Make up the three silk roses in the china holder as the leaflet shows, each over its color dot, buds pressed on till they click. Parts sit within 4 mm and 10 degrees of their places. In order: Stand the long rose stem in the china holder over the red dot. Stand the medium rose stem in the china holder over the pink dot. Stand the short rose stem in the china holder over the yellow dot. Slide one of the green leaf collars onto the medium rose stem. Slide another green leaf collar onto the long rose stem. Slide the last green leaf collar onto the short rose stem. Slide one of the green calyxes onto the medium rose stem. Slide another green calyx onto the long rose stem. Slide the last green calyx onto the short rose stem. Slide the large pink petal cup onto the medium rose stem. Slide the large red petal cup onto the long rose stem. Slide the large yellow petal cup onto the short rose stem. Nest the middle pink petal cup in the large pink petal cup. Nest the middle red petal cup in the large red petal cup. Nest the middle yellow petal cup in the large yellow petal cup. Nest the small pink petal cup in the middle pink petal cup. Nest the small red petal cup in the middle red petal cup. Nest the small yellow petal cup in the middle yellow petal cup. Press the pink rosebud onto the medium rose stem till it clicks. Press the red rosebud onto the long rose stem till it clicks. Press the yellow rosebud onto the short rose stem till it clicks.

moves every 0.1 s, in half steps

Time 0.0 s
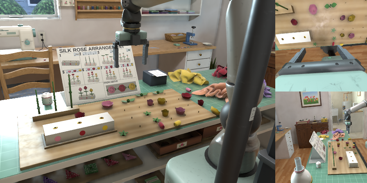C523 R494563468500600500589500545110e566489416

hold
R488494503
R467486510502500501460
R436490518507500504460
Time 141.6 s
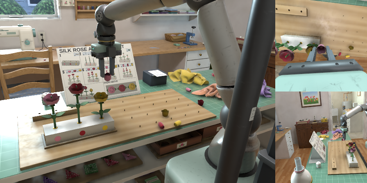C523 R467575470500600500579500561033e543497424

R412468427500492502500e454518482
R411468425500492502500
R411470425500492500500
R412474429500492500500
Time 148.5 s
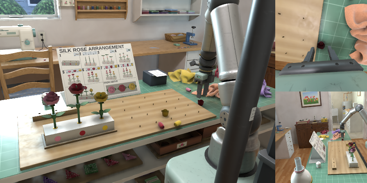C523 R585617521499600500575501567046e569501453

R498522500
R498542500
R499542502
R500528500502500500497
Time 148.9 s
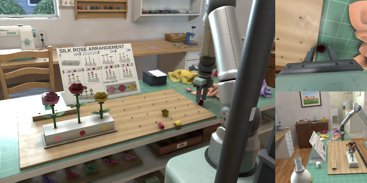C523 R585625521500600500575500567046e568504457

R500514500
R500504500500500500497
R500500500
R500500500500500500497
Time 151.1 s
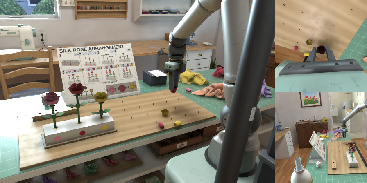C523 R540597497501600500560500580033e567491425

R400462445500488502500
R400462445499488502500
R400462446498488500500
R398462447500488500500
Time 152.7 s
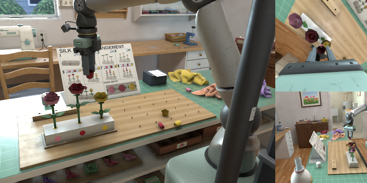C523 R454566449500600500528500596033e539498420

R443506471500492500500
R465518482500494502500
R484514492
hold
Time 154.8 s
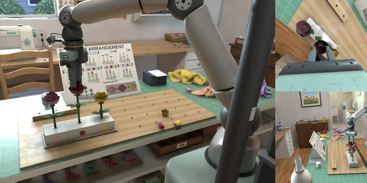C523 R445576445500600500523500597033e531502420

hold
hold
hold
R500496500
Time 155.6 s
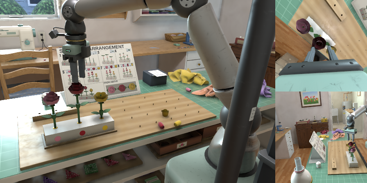C523 R449571446500600501523500597043e536500420

R593520543
R602536547500504498503
R605544548
R604546546500502500500
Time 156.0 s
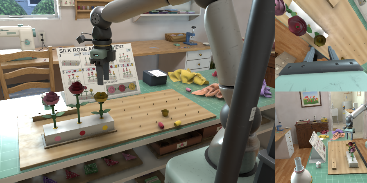C523 R471578457500600500525500597046e550493419

R604546546500502500500
R605546548500504500500
R604548546
R604548546500502498500
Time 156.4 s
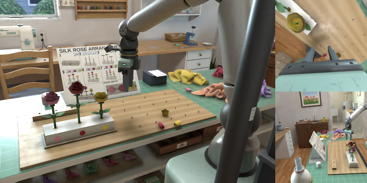C523 R494588467499600500527500596046e560490418

R602546547500502498500
R602548547500504500500
R600548545
R593548543
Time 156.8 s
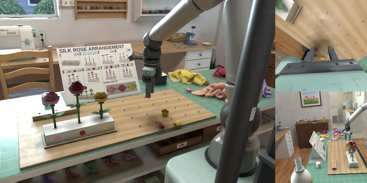C523 R514598476499600500529500596046e565490420

R586552538500502498500
R574554531
R551552522502502500500
R528544514502502500500
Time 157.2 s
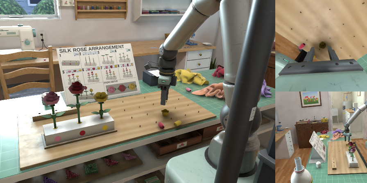C523 R533611484500600500531500595046e564491426

R512526505
R502508501
hold
hold
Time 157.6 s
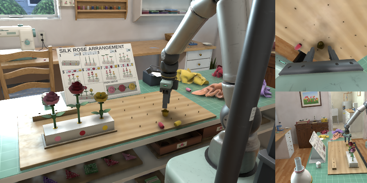C523 R534614485500600500531500595046e563492428

R500522498e482506509
R500542498
R498542499
R500528500500500500497
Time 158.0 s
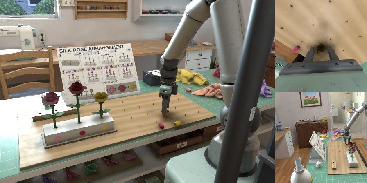C523 R534621485500600500531500595046e559494431

R500514500
R500506500500500500497
hold
R500500500500500500497
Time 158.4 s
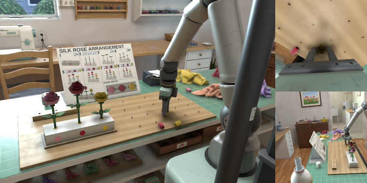C523 R534623485500600500531500595040e558494433

hold
R500498500500500500497
hold
R500500500500500500497
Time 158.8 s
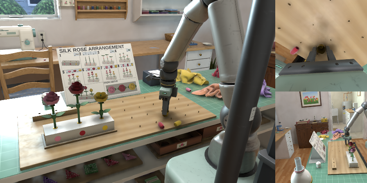C523 R534623485500600500531500595034e558494432

hold
R500496500
R498472499
R491446496
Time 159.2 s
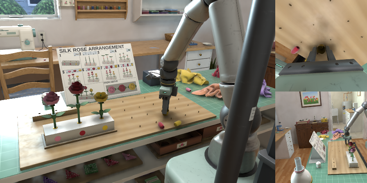C523 R534622485500600500531500595033e559493431

R463430484500498500500
R431424472500496500500
R410426461500494500500
R401434457500494500500
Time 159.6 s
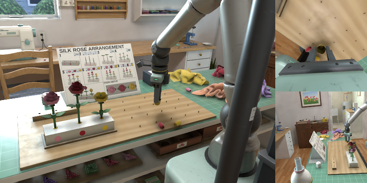C523 R521604479500600500528500596033e564490421

R396442456500494500500
R394444454500494500500
R394442454498494500500
R394444456498494500500
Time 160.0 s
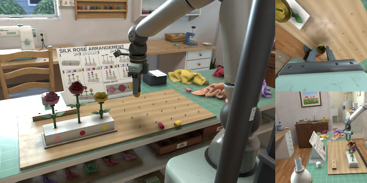C523 R497591469500600500524500597033e560490419

R396444456500494500500
R396446456500494500500
R401456457500494502500
R410472463499494502500
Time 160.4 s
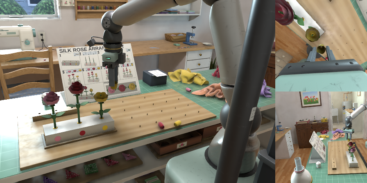C523 R475579459500600501520499598033e551493419

R437498472498496500500
R463520484500498500500
R486516493
R496504499
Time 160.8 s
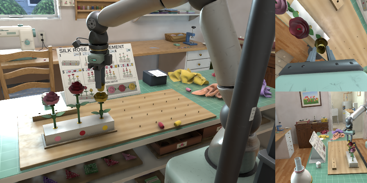C523 R465581455501600500517500598033e545496421

hold
hold
R500512500
R502522500
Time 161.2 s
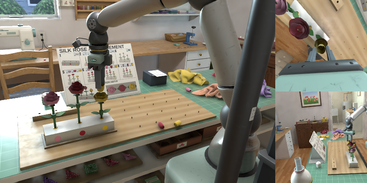C523 R465581455500600500518500598033e544496421

R502524500
R500518500
R498510500
R500504500
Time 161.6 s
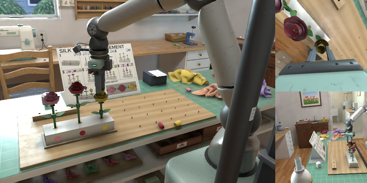C523 R465585455500600500518500598033e543496421

hold
hold
R500508500
R500516500
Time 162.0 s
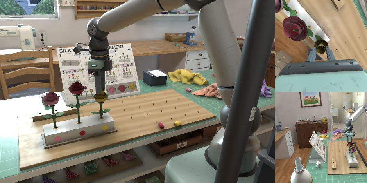C523 R465586455500600500518500598033e543496421

R500514500
R500508500
hold
R500502500500500500510
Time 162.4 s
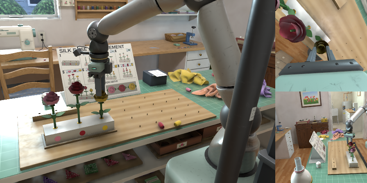C523 R465588455500600500518500598033e543497422

hold
hold
hold
R500496500
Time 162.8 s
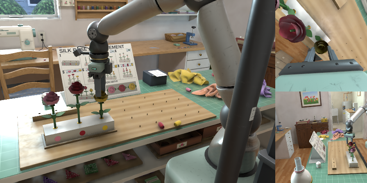C523 R465588455500600500518500598043e543497422

R502480501
R511466510500502500500
R531470532500508500500
R553484557500514500500
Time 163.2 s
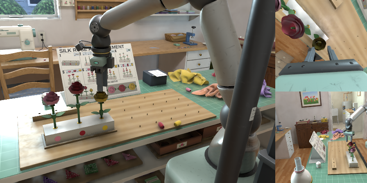C523 R468583458500600500520500598043e546495421

R570498573500516500500
R578508584500518500500
R581516585500520500500
R581520585500520500497
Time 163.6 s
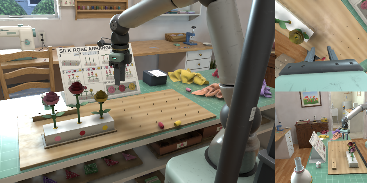C523 R485584476500600500534500594043e552493424

R581522585500518500500
R581524585500518500497e503504522
R581524585500518500500
R580524583500516498497
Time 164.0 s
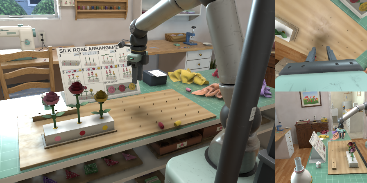C523 R503589494499600500546501589037e554494429

R581524587501518498500
R579524585502518500500
R580524583500518500500
R580524583500518500500
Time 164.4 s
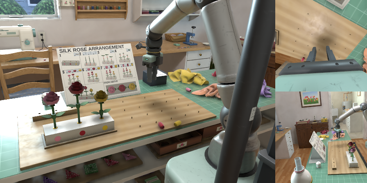C523 R521595513500600499558501581034e554497439

R581524585502518500500
R581524585502518500497
R581524585500518500500
R579524585500518500500
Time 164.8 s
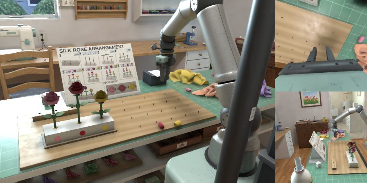C523 R539600532500600499569500573031e555503452

R579524585502518500500
R578524584502518500500
R577526580500518500500e514548565
R575526578502516500500e516554564
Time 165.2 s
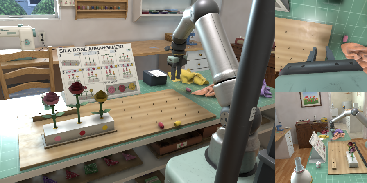C523 R556606551500600499578500562031e558513467

R570528575502516500500e523556560
R569528571502516500500e527558559
R562534565500514500500
R553536557500514500500
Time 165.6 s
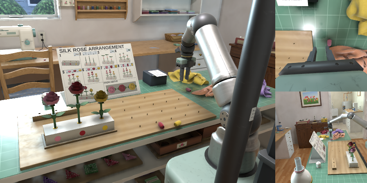C523 R571612566500600499585500553031e564527481

R539538542502510501500
R525536525502506501500
R511522512502504500500
hold
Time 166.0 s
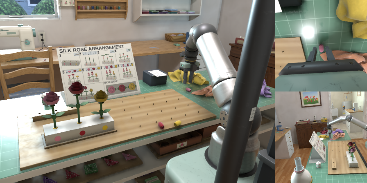C523 R577619573500600500588500548031e568535487

hold
hold
R498526500500498500500
R496550499
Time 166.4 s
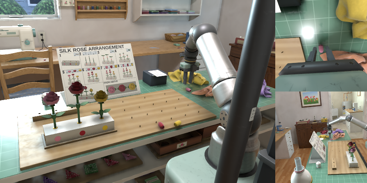C523 R577621573500600500588500548031e567536487

R498554500
R498538500
R500520500
hold
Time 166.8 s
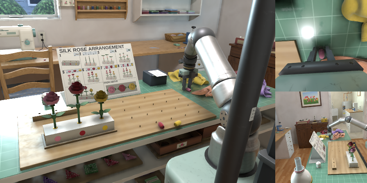C523 R577630573500600500588500548031e567539489

hold
R500500500500500500496
hold
R500500500500500500496
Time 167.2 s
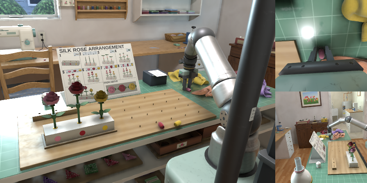C523 R577630573500600500588500548027e567539489

hold
R498500500500500500496
hold
R500500500500500500496
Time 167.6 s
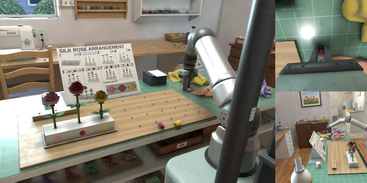C523 R576630573500600500588500548020e567539489

hold
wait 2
R500474500
R497444497
R486418487502500501500
